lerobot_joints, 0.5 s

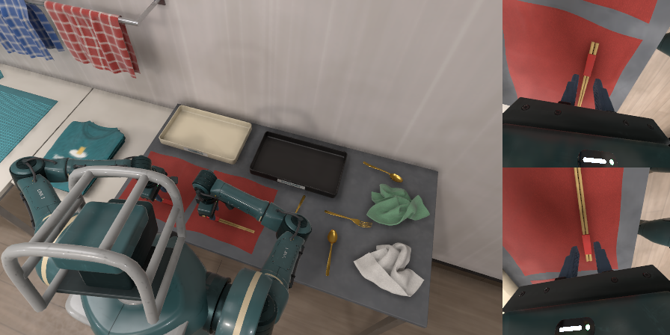R joints 62 8 -79 97 -118 100 169, 375 40 57, 1 -1 -100, -100 -9 -1, 28. L joints 79 64 -98 124 70 -75 -27, 378 251 63, 11 0 -99, -99 1 -11, 28. Torso joints 444. Base. Camera -62 -287 1122, 52 21 -83, 34 -94 -3
{"right_j1.pos": 61.8, "right_j2.pos": 7.9, "right_j3.pos": -79.0, "right_j4.pos": 96.8, "right_j5.pos": -117.8, "right_j6.pos": 99.6, "right_j7.pos": 168.7, "right_grip.pos": 26, "left_j1.pos": 79.1, "left_j2.pos": 64.1, "left_j3.pos": -98.3, "left_j4.pos": 124.1, "left_j5.pos": 70.0, "left_j6.pos": -74.9, "left_j7.pos": -27.4, "left_grip.pos": 26, "t1.pos": 444.3, "forward.pos": 0.0, "left.pos": 0.0, "turn_left.pos": 0.0}

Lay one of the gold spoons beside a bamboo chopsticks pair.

{"right_j1.pos": 63.3, "right_j2.pos": 16.0, "right_j3.pos": -79.2, "right_j4.pos": 103.5, "right_j5.pos": -114.9, "right_j6.pos": 98.7, "right_j7.pos": 154.2, "right_grip.pos": 26, "left_j1.pos": 80.8, "left_j2.pos": 64.3, "left_j3.pos": -96.9, "left_j4.pos": 124.6, "left_j5.pos": 73.2, "left_j6.pos": -77.4, "left_j7.pos": -27.9, "left_grip.pos": 26, "t1.pos": 444.3, "forward.pos": 0.1, "left.pos": -0.1, "turn_left.pos": 0.0}
